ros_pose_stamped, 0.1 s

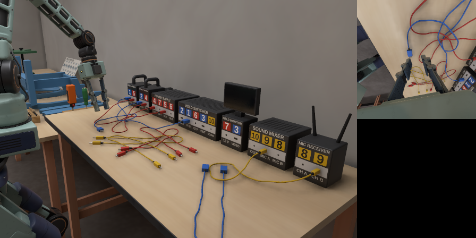R 393 94 103, 6 -29 -95, 99 16 1, 34. Base. Camera -68 -1044 415, 58 76 -30, 79 -61 0
pose: {position: {x: 0.3935, y: 0.0940, z: 0.1034}, orientation: {x: 0.643, y: 0.750, z: -0.093, w: 0.120}}
gripper: {position: 0.0339}
base: {forward: 0.0000, left: 0.0000, turn_left: 0.000}

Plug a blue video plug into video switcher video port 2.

pose: {position: {x: 0.3711, y: 0.0797, z: 0.0874}, orientation: {x: 0.693, y: 0.704, z: -0.110, w: 0.114}}
base: {forward: 0.0001, left: 0.0000, turn_left: 0.000}
